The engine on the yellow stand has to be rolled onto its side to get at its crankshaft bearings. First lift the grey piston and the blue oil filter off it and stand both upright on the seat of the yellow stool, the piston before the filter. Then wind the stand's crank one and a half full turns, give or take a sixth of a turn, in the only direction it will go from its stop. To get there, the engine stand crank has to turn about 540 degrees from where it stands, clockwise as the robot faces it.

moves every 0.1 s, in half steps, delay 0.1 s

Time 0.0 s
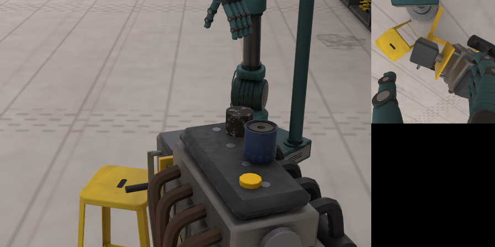C525 R530617687500600500568500427126t500424645i535574647m512574647r488574647l465574647

hold
R500504490498496502500t500503500i500496500m500496500r500496500l500496500
R501510474491492502500t500507500i500493500m500493500r500493500l500493500
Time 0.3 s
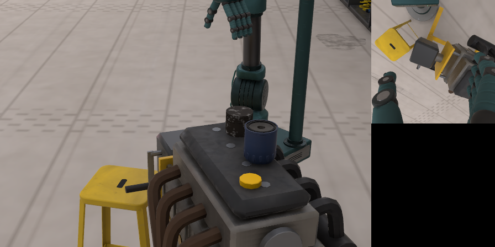C525 R530617687500600500568500427126t500424645i535574647m512574647r488574647l465574647

R504520452485486505500t500510500i500490500m500490500r500490500l500490500
R506528432480480508500t500510499i500490499m500490499r500490499l500490499
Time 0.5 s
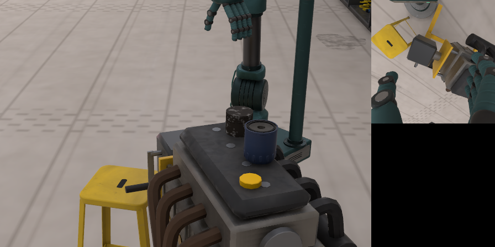C525 R531618683499600496570498429121t500429645i535568647m512568647r488568647l465568647

R506532418475474511500t500509499i500490499m500490499r500490499l500490499
R510534412473474511500t500508500i500496500m500496500r500496500l500496500
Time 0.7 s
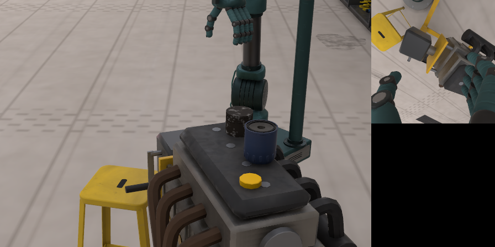C525 R531621676496599489576496435108t500435645i535561647m512561647r488561647l465561647

R510534410471474513500t500506499i500496500m500496500r500496500l500496500
R511536406471474513500t500500501
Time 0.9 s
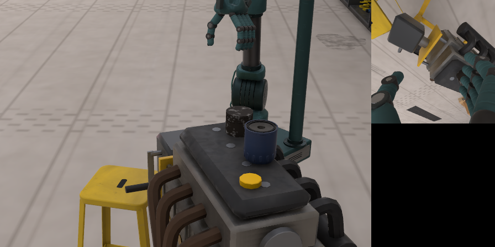C525 R532625667494598480581493442102t500439645i535558647m512558647r488558647l465558647

R512534409471472513500t500511502i500492501m500492501r500492501l500492501
R513534407473472515500t500499499i500499500m500499500r500499500l500499500
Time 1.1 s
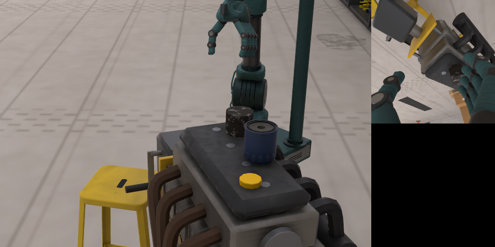C525 R533628657492595470587492451099t500439645i535556647m512556647r488556647l465556647

R513536407473474515500t500502499
R513538407472474517500t500508500i500498500m500498500r500498500l500498500
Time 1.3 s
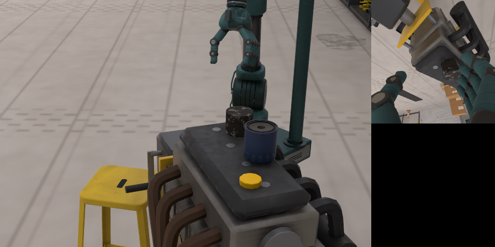C525 R534632648491592461591492460093t500442646i535554647m512554647r488554647l465554647

R510536408470474516500t500500499i500501500m500501500r500501500l500501500
R512534409472474517500
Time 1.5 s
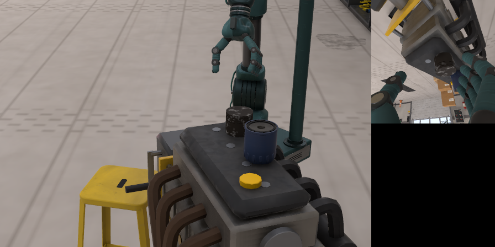C525 R535635639490587452595494468092t500444645i535554647m512554647r488554647l465554647

R510532418474478515500
R510526433479482514500
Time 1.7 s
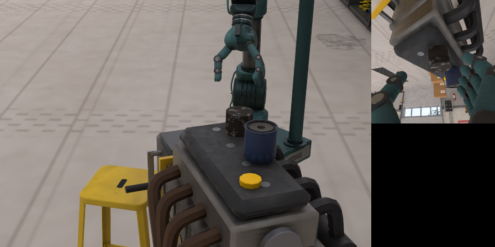C525 R537639630490582444597496477093t500443645i535554647m512554647r488554647l465554647

R506516458486490509500
R504508480
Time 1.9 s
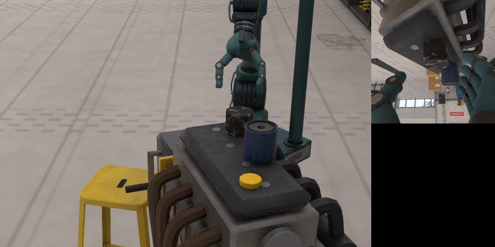C525 R538641623490578438599500483094t500442645i535555647m512555647r488555647l465555647

hold
hold
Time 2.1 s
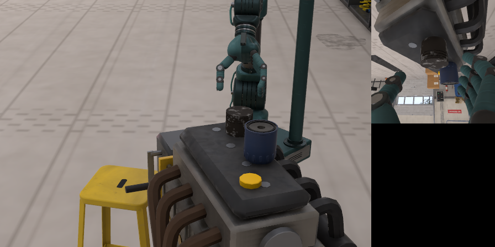C525 R538641622489577437599500483095t500442644i535555647m512555647r488555647l465555647

R498502498
R499516485500498500500
R496534471t500503500i500499500m500499500r500499500l500499500
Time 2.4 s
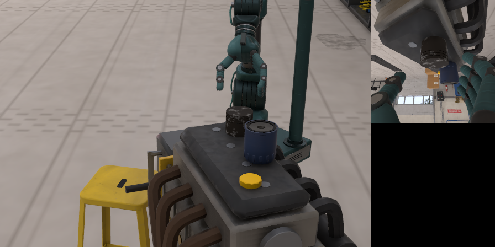C525 R538641622489577437599500483095t500442644i535555647m512555647r488555647l465555647

R495558452t500506500i500495500m500495500r500495500l500495500
R494570440t500509500i500492500m500492500r500492500l500492500
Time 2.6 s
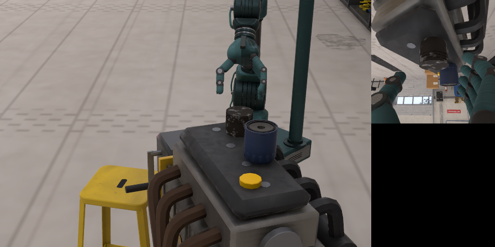C525 R538644619490577437599500484094t500442644i535555647m512555647r488555647l465555647

R495568442t500511500i500490500m500490500r500490500l500490500
R495552456t500509500i500489500m500489500r500489500l500489500
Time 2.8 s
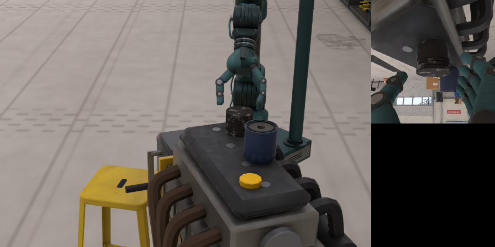C525 R537651614490577437599500484087t500446644i535551647m512551647r488551647l465551647

R497528477t500507500i500490500m500490500r500490500l500490500
R498510491t500506500i500495500m500495500r500495500l500495500
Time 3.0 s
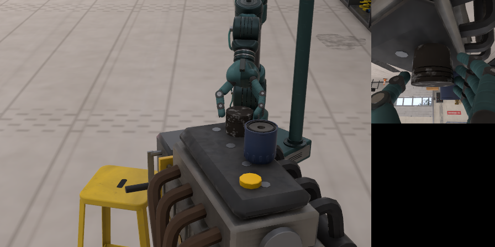C525 R537657609490577437599500484075t500451644i535545647m512545647r488545647l465545647

Rt500507500i500497500m500501500r500497500l500497500
Rt500507500i500497500m500496500r500496500l500497500
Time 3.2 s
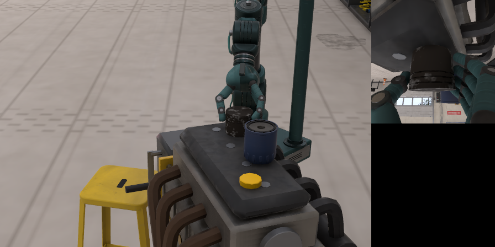C525 R537658608490577437599500484070t500453645i535540647m512541647r488540647l465540647

Rt500520498i500492499m500489499r500491499l500492499
R500488500t500530494i500488498m500484498r500486498l500488498
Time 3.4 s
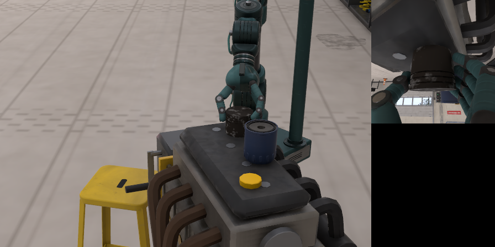C525 R536658608490577437599500484068t500455645i535538647m512542647r488540647l465538647

R500468500t500528495m500485498
R500446500t500527494i500488498m500480497r500481497l500491498
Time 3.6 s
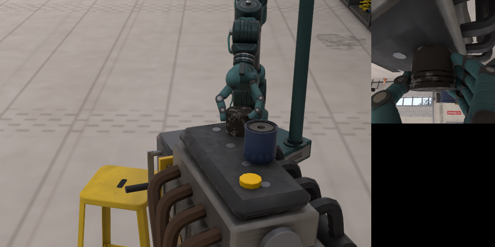C525 R536657608490577437599500484066t500457644i535535646m512542647r488540647l465532646

R502432502t500522496i500490499m500484498r500483498l500495500
R502442500t500518497i500492499m500486498r500487498l500497500
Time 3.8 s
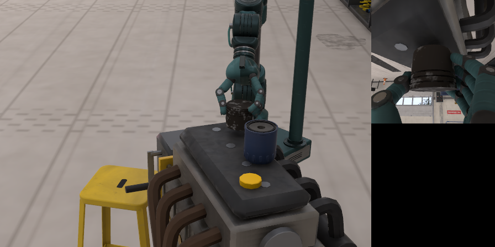C525 R536652608490577437599500484066t500457644i535535646m512541647r488540647l465531645

R500466500t500515499i500494500m500488499r500489499l500499501
Rt500513499i500495500l500500501
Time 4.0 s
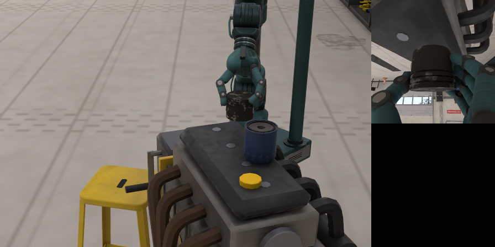C525 R537646608490577437599500484066t500456644i535534646m512541647r488539647l465531646

Rt500512499i500496500m500488499
Rt500512499r500490499
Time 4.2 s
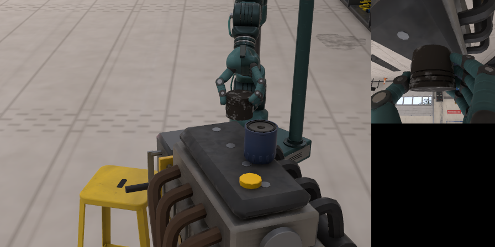C525 R536646608490577437599500484067t500455644i535534647m512541647r488539647l465531647

R497498505t500511499i500497499m500489499l500499499
R483498523500504500500r500491499
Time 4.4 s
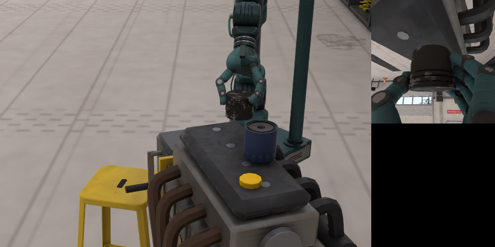C525 R536646608490577437599500484067t500455644i535534647m512540647r488539647l465531647

R466498548500508500500m500490499
R447500573500512500500
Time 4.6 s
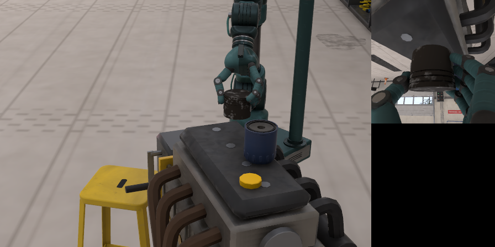C525 R534646610489577437598500483067t500454644i535534646m512540647r488539647l465530646

R435504589500514500500t500513499
R429510598500518500500
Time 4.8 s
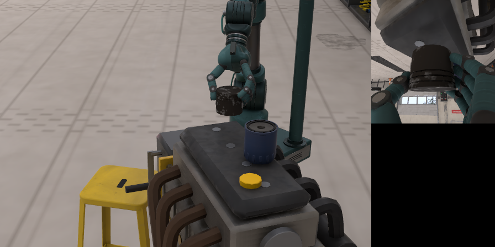C525 R529646618486577437598500478067t500454644i535534646m512540647r488539647l465530646

R429516598500520500500
R430520596500520500500
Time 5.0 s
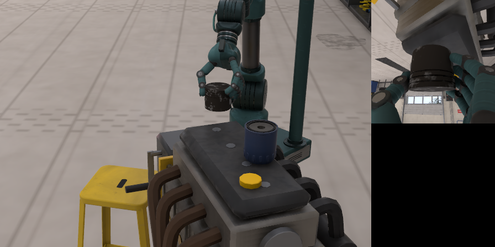C525 R521647628482576438596500472067t500455644i535534646m512540647r488539647l465530646

R428524594502520500500
R430530594502520500500
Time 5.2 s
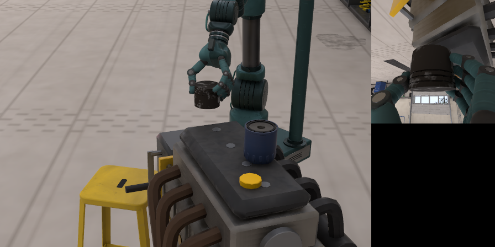C525 R514650637478576439594500466067t500455644i535534646m512540647r488539647l465530646

R430534592502522500500
R430536592500524500500
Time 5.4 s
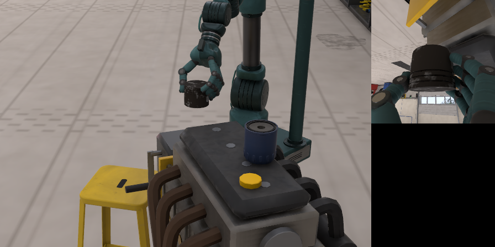C525 R507653646474577441591500460067t500455644i535534646m512540647r488539647l465530646

R429540590500524500500
R429544590502524500500
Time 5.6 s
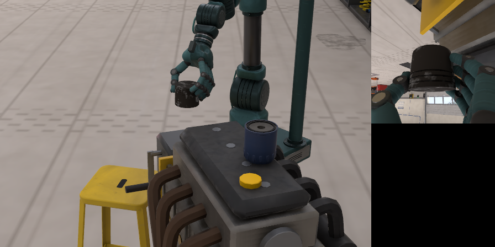C525 R500657655470576443588499452067t500455644i535534646m512540647r488539647l465530646

R430546586502524500500
R432548586502524500500
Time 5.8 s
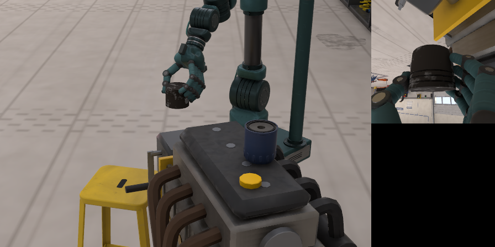C525 R492662664465577446584500445067t500455644i535534646m512540647r488539647l465530646

R432552586500526500500
R438552585500526500500
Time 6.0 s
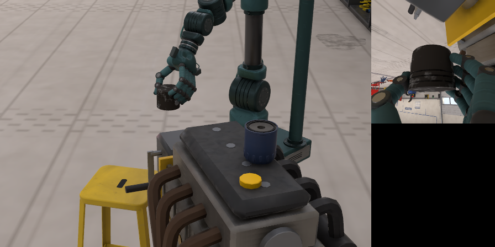C525 R485667673461577449579500439067t500455644i535534646m512540647r488539647l465530646

R440554586502526500500
R443560589502524502500
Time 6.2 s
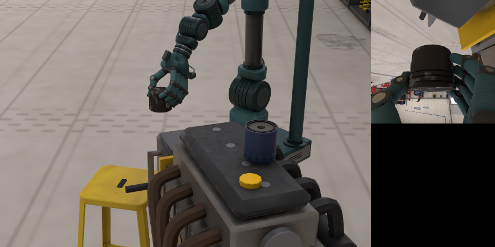C525 R479672681457577453573499432067t500455644i535534646m512540647r488539647l465530646

R444564587502524502500
R447570583500524500500
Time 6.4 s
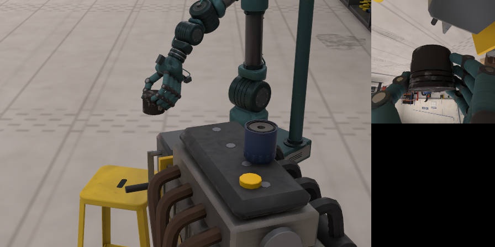C525 R473678690452576456567500426067t500455644i535534646m512540647r488539647l465530646

R447576579500524500500
R448582573500522500500
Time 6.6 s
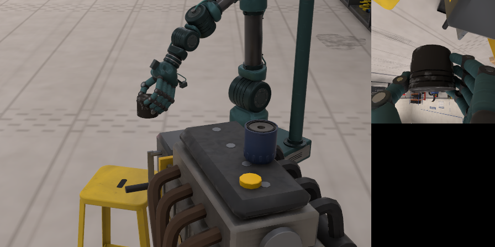C525 R467686698449576460561500421067t500455644i535534646m512540647r488539647l465530646

R450586565502520500500
R449592559502520500500
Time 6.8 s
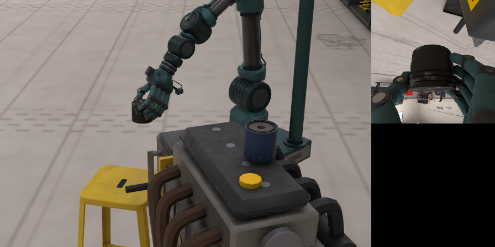C525 R462694705446576464555500417067t500455644i535534646m512540647r488539647l465530646

R452596554502518500500
R454600548500516500500
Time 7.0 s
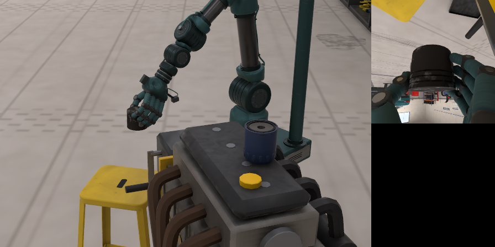C525 R457703711444576468550500413067t500455644i535534646m512540647r488539647l465530646

R458604545500514500500
R463608542500514500500
